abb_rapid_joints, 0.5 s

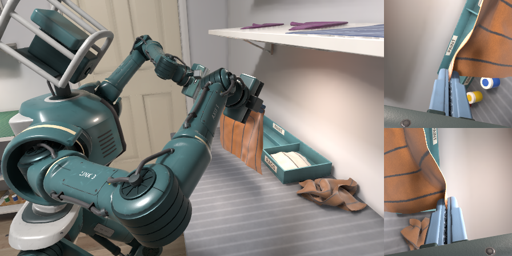R joints 100 47 -78 107 75 -51 -49, 563 -84 271, 68 54 -49, 49 15 86, 2. L joints 133 34 -108 122 66 -86 13, 494 135 269, 83 19 -52, -50 -16 -85, 2. Torso joints 267. Base. Camera 303 -709 498, 10 92 -39, 99 -13 -7
T_ROB_R: MoveAbsJ [99.6,46.9,-77.7,107.1,75.0,-51.4,-48.8], vmax, fine, tool0;
T_ROB_R: g_MoveTo 1.7;
T_ROB_L: MoveAbsJ [133.1,33.6,-107.7,122.1,65.6,-86.3,13.2], vmax, fine, tool0;
T_ROB_L: g_MoveTo 1.8;
Set_torso [267.2];
Set_base [0.0,0.0,0.0];

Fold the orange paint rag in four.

T_ROB_R: MoveAbsJ [98.8,46.4,-78.0,106.8,72.4,-50.1,-47.7], vmax, fine, tool0;
T_ROB_R: g_MoveTo 0.0;
T_ROB_L: MoveAbsJ [132.4,33.7,-108.6,122.3,62.9,-86.0,14.0], vmax, fine, tool0;
T_ROB_L: g_MoveTo 0.3;
